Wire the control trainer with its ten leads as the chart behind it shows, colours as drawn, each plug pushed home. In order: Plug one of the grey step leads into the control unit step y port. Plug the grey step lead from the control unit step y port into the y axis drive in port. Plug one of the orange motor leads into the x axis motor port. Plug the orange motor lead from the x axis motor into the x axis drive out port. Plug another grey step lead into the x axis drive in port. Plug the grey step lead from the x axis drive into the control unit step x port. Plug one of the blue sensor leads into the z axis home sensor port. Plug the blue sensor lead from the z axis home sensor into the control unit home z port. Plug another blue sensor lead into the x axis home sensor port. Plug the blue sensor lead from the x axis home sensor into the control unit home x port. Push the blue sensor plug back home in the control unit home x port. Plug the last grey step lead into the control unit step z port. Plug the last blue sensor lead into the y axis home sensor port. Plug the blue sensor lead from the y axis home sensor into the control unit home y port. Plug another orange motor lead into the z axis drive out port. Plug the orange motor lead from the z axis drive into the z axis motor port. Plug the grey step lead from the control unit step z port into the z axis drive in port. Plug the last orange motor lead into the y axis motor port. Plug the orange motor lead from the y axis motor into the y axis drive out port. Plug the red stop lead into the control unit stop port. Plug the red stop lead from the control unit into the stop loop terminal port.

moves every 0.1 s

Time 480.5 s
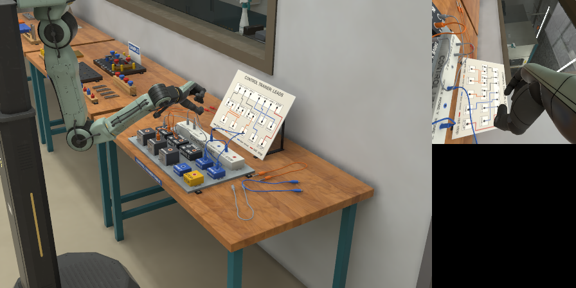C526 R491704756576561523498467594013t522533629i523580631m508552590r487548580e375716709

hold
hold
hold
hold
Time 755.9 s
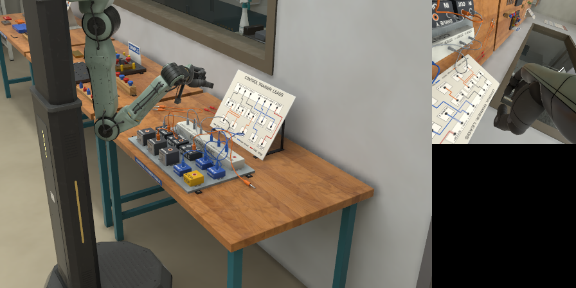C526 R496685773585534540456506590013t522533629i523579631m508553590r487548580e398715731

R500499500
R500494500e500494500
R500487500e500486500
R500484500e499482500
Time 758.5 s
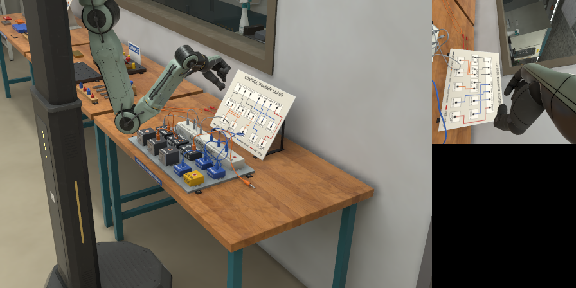C526 R513682762565575510512477597013t522533629i523579631m508553590r487548580e418707729

R513502494506512511500
R513502494505513511500
R513502493506513511500
R512501493506513510500
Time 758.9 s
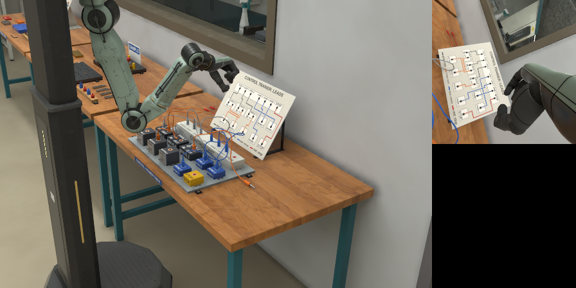C526 R519684759552585506535472590013t522533629i523579631m508553590r487548580e425706729

R512502493506513510500
R512502493506513510500
R511503493506513509500
R511503493506513509500
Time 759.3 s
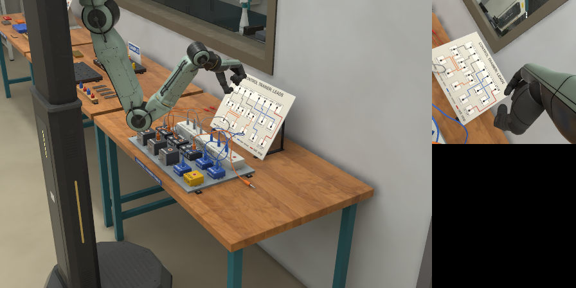C526 R523685756539592505556471578013t522533629i523579631m508553590r487548580e430704729

R510502493506514509500
R510503493506514509500
R509503494507514509500
R509503493507514508500
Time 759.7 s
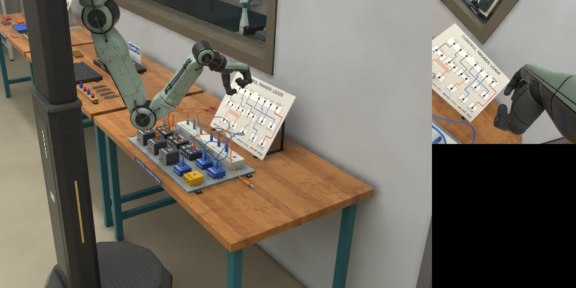C526 R527687753527596508575474561013t522533629i523579631m508553590r487548580e434703729

R509503493506514508500
R508503493506514508500
R508503493506514507500
R507504493506514507500
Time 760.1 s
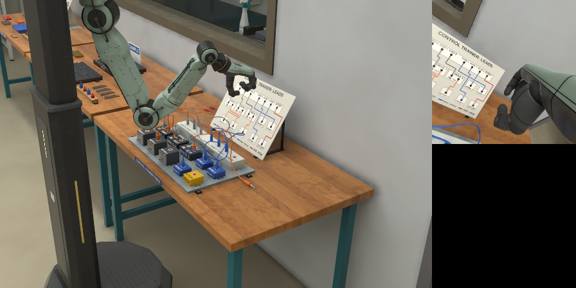C526 R530688750517598513589479541013t522533629i523579631m508553590r487548580e437702729

R506504493506515507500
R506504493506515507500
R506504493506515506500
R505504493506515506500
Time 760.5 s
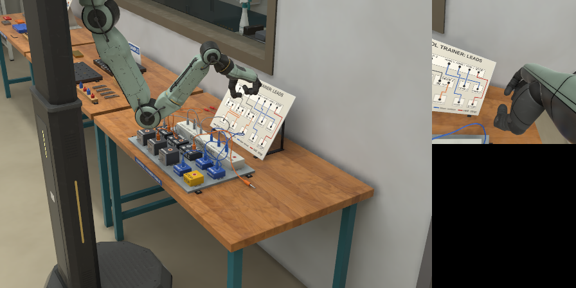C526 R532690748511598518597485520013t522533629i523579631m508553590r487548580e438701729

R504504493507515506500
R504505493507516505500
R504505493506516505500
R503505493506515505500
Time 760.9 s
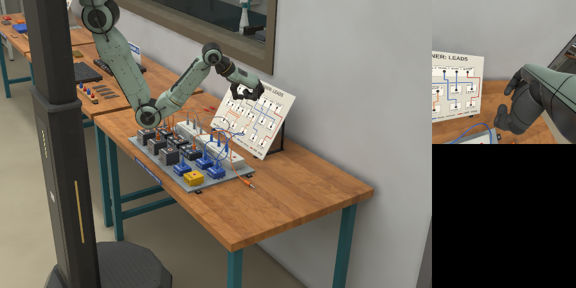C526 R534692745508596528600494492013t522533629i523579631m508553590r487548580e439701729

R502505493506515505500
R502505493506516505500
R502505493505516504500
R501506493505516504500
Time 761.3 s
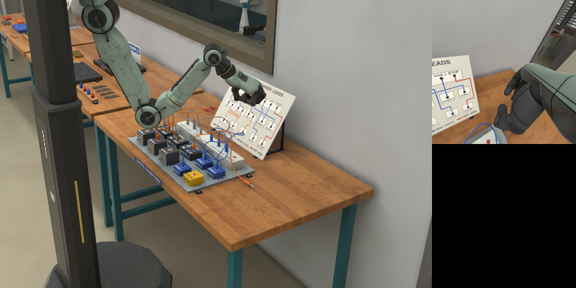C526 R535694742508594534596502471013t522533629i523579631m508553590r487548580e438701729

R500507493506516504500
R500506493506516503500
R500506492505517503500
R499507492505517503500
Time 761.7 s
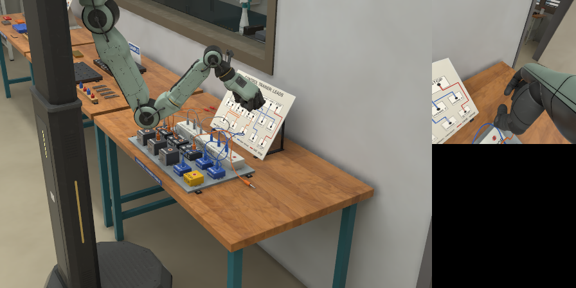C526 R536697738513591540583512446013t522533629i523579631m508553590r487548580e437702730

R498507493505516502500
R498507493505516502500
R498507493505517502500
R497508493505517502500
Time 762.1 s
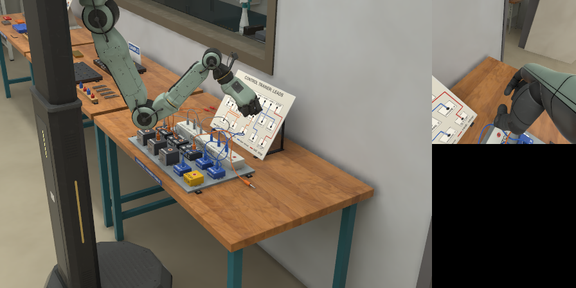C526 R535700735521588543567519428013t522533629i523579631m508553590r487548580e435702730

R497509493505517502500
R497509493504517501500
R497509493504517501500
R496509493504517501500
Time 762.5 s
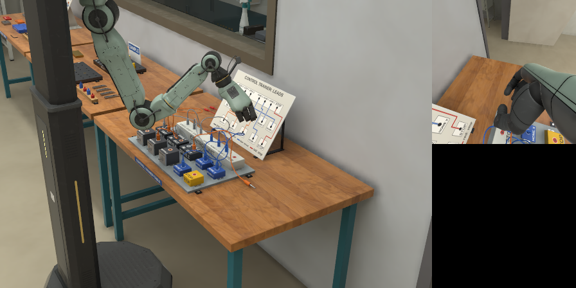C526 R534704732531585543545526415013t522533629i523579631m508553590r487548580e432703731

R496509492504517501500
R496510493503517501500
R496511493503517501500
R495512493503517501500
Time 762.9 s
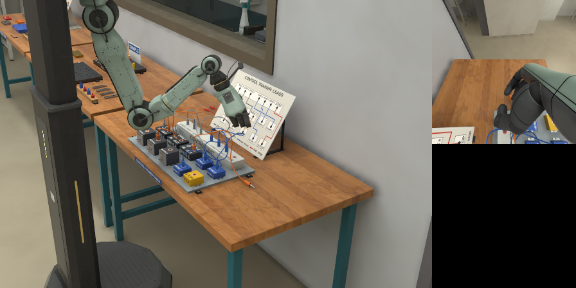C526 R533709728541583538521532408013t522533629i523579631m508553590r487548580e430704732

R495512493502518500500
R496513493502518500500
R496514493501517500500
R496514493501517500500
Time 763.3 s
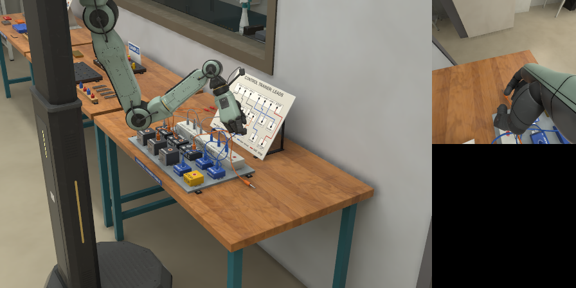C526 R531715725550582528496534406013t522533629i523579631m508553590r487548580e428705733

R496515494500518500500
R496517494499518501500
R496518493499517501500
R497519493498517500500
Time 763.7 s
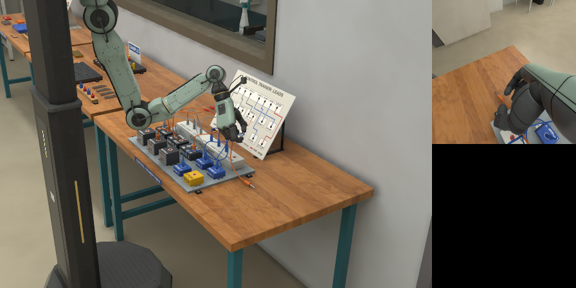C526 R530722721555582513471533410013t522533629i523579631m508553590r487548580e427705734

R497521494497517501500
R497523494496517502500
R498524494495517502500
R499526495494516503500
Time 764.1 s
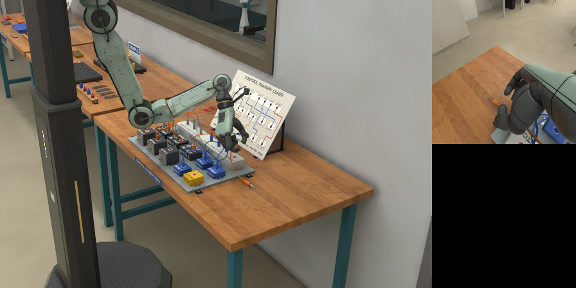C526 R529733718554584493448527419013t522533629i523579631m508553590r487548580e429704735

R500528496493515505500
R500531496493513507500
R501531497493510509500
R501529497493507511500
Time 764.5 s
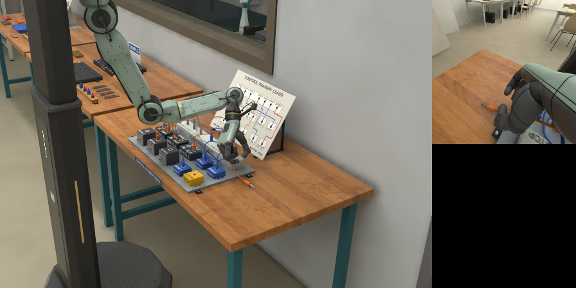C526 R528745715543587476433513427013t522533629i523579631m508553590r487548580e438701738

R501527498494505512500
R501523499496503512500
R500519500498501511500
R500513500499500508500
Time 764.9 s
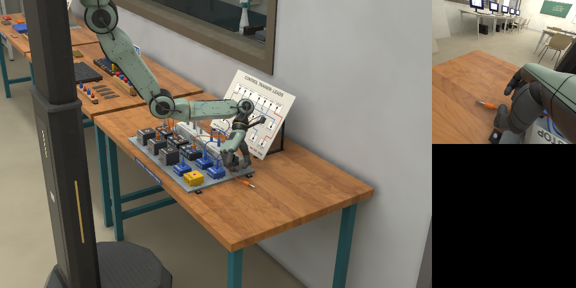C526 R528757714525591467428494431013t522533629i523579631m508553590r487548580e449695741

R500507500500500505500
R500502500500500503500
hold
R500500500
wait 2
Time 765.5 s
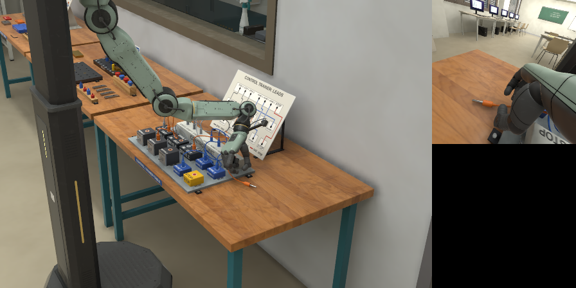C526 R528758714521592466429491431013t522533629i523579631m508553590r487548580e452694741

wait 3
R502503498500498500500t500502500i500498500
R504507494500495500500t500501499i500498499m500500499
R506511490500493500500t500504498i501495498m500500497r500500498
R508514488500491500500t500501500i500499500m499500500r500500501
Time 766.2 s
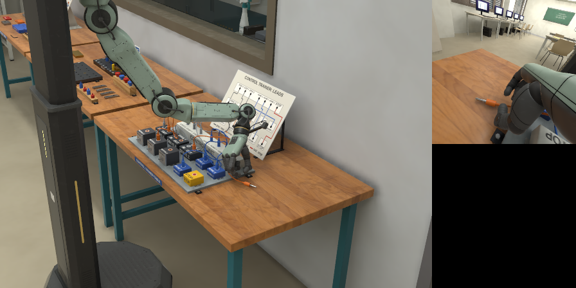C526 R530761712523592468433491426010t522535628i523577630m508553589r487548579e451694740

R508514488500491500500t500501500i500498500m500499500r500500499
R507514490500492500500t500499501i500501501m500500502r500500501
R504513494500495500500m500500501
R501511497500498499500
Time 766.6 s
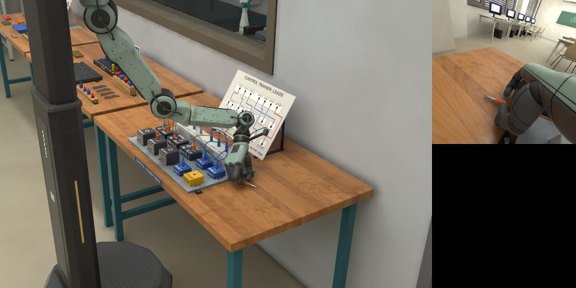C526 R533766708526592471441491419009t522536628i524576630m508552589r487548579e451694739

R500507499
R500505500
hold
hold
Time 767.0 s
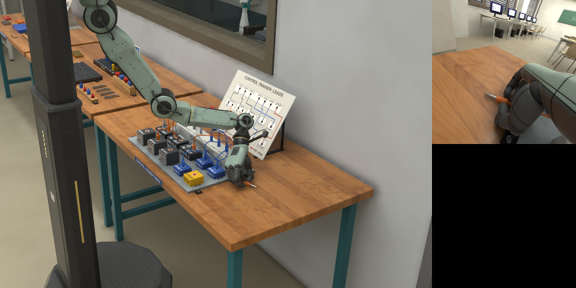C526 R533769708527592471442492419009t523536628i524577630m508552590r487548580e451694739

hold
Rt499502501i500497500
Rt499504501i500495500
hold
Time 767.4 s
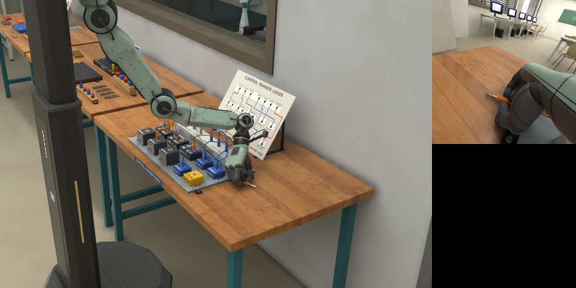C526 R533769708528592471442492419005t523539628i524573631m508552590r487548580e451694739

Ri501495500
Ri500495500
Rt499498501i500499500
Ri500499499m500500499r500500499
